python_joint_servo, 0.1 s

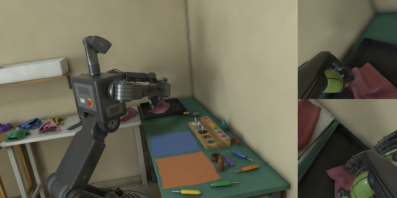R joints 77 -1 -94 63 -120 46 -156, 559 145 29, 7 -4 -100, 66 75 2, 44, tips 13 17 123, 23 77 128, 3 76 126, -13 76 121, -28 78 109. L joints 86 20 -98 60 -126 68 -102, 683 170 78, 1 -1 -100, -89 -45 0, 0, tips 12 -45 124, 22 -50 125, 3 -51 127, -13 -47 122, -28 -48 110. Torso joints 353. Base. Camera -694 -1220 663, 64 71 -29, 71 -69 -12
right.servo_j([1.335, -0.022, -1.640, 1.101, -2.095, 0.804, -2.718])
right.gripper.move(0.044)
right.move_thumb(0.013, 0.017, 0.123)
right.move_index(0.023, 0.077, 0.128)
right.move_middle(0.003, 0.076, 0.126)
right.move_ring(-0.013, 0.076, 0.121)
right.move_little(-0.028, 0.078, 0.109)
left.servo_j([1.495, 0.347, -1.705, 1.046, -2.197, 1.178, -1.786])
left.gripper.move(0.000)
left.move_thumb(0.012, -0.045, 0.124)
left.move_index(0.022, -0.050, 0.125)
left.move_middle(0.003, -0.051, 0.127)
left.move_ring(-0.013, -0.047, 0.122)
left.move_little(-0.028, -0.048, 0.110)
torso.move(0.353)
base.move(0.000, 0.000, 0.000)

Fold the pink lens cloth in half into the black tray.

right.servo_j([1.334, -0.023, -1.640, 1.097, -2.095, 0.803, -2.719])
right.gripper.move(0.043)
right.move_thumb(0.014, 0.018, 0.124)
right.move_index(0.022, 0.076, 0.126)
left.move_thumb(0.021, -0.084, 0.100)
left.move_index(0.018, -0.029, 0.114)
left.move_middle(0.005, -0.037, 0.119)
